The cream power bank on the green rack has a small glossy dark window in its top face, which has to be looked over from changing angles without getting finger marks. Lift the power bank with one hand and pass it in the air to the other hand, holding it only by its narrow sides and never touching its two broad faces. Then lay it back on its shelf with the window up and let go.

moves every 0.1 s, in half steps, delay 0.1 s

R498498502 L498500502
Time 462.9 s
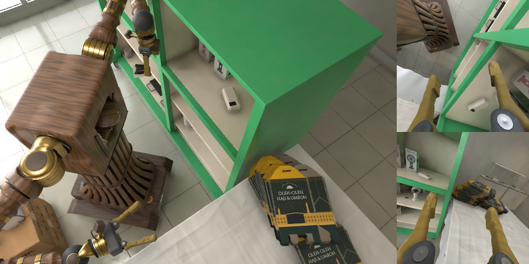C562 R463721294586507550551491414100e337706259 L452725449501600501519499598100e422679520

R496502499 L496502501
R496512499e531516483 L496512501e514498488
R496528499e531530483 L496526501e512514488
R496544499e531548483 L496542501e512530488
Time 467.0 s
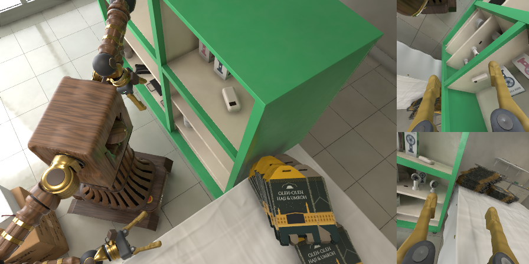C562 R463756294586507550551492414100e338741259 L448723409541590511494490599100e425672478

hold
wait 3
L496496501
hold
hold
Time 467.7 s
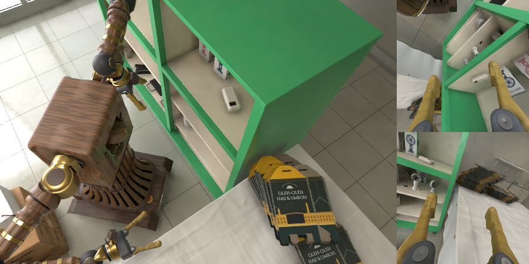C562 R463756294586507550551492414100e338741259 L448723409541590511494490599100e425672478

hold
hold
L498500500500498502500
L502504498499492508500
L509512495497484516500
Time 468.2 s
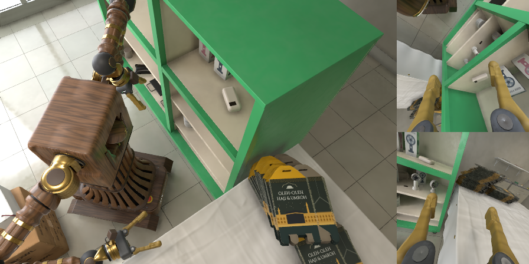C562 R463756294586507550551492414100e338741259 L448723409541591511494491599100e425672478

L518518491496476526500e537506476
L529524487492466535500e542508471
L539530484491456541500e546508467
L551536485488446545500e555512463
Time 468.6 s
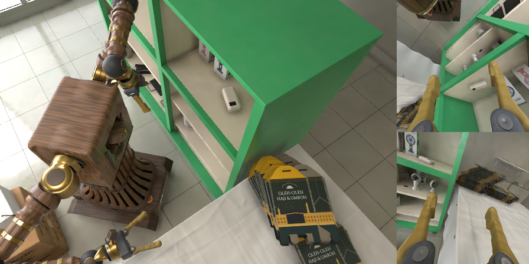C562 R463756294586507550551492414100e338741259 L452726407524596513480491598100e429672475

L566542485488436547500e558514457
L581546488486428546500e561518454
L601552493487420542500e563520450
L617556502485412538500e566524448
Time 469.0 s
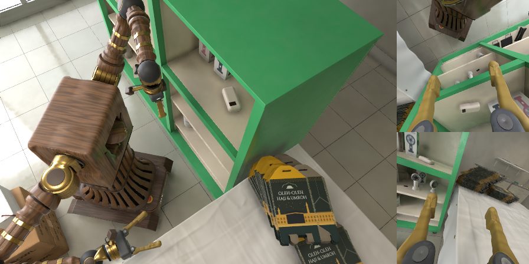C562 R463756294586507550551492414100e338741259 L461732405495599510452489587100e434673470

L631558515489408531500e568528447
L645560531490404521500e566532447
L652558549494406511500e564534446
L655554567497408504500e562538446
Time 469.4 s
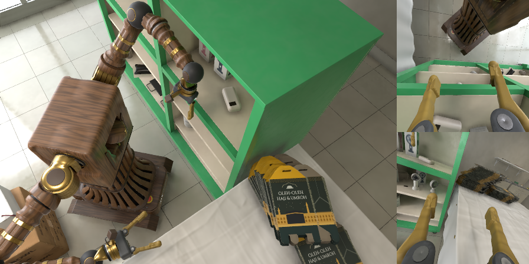C562 R463756294586507550551492414100e338741259 L487744407472596491413479545100e444677462

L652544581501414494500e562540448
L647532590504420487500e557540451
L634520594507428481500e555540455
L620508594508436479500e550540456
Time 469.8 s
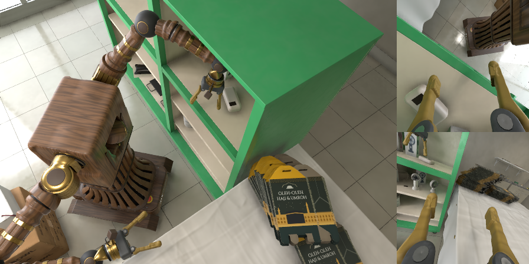C562 R463756294586507550551492414100e338741259 L510751419479596480402479503100e449680457

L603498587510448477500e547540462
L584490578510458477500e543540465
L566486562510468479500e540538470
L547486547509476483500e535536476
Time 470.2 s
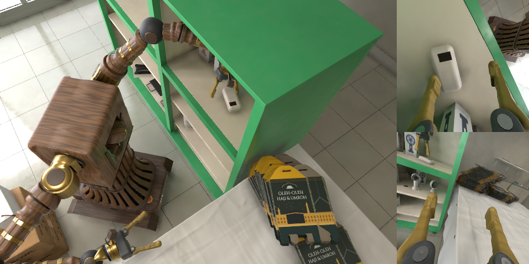C562 R463756294586507550551492414100e338741259 L530752434497598480405491469100e453682453

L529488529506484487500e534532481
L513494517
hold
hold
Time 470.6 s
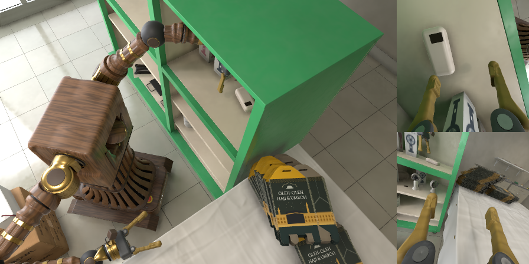C562 R463756294586507550551492414100e338741259 L537750441507599484409499458100e454683450

hold
L513502498496498497500
L533506496492498497500
L560514494487496494500
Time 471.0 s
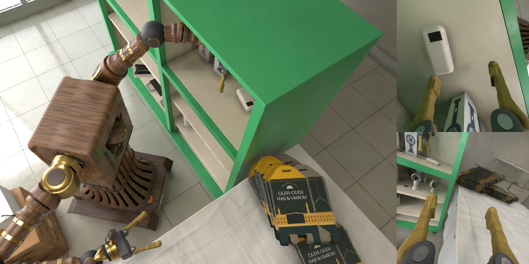C562 R463756294586507550551492414100e338741259 L538750441508598484410500457100e455684450

L574520495483496493500
L563534501487498494500
L541548509492502497500
L516556511496504497500
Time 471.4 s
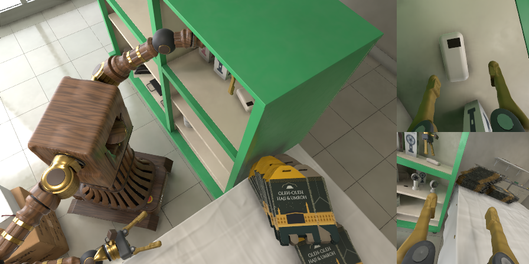C562 R463756294586507550551492414100e338741259 L550753440511597476410499456100e465695452

L503554509498504498500
L495546505
L492534501
L492520501
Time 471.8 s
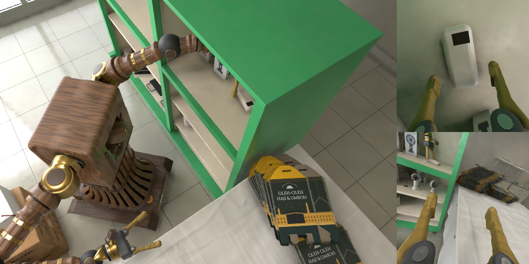C562 R463756294586507550551492414100e338741259 L553763442511596475409499458100e468701454

L490510500
hold
L492500501500500500460
L492498501500500500460
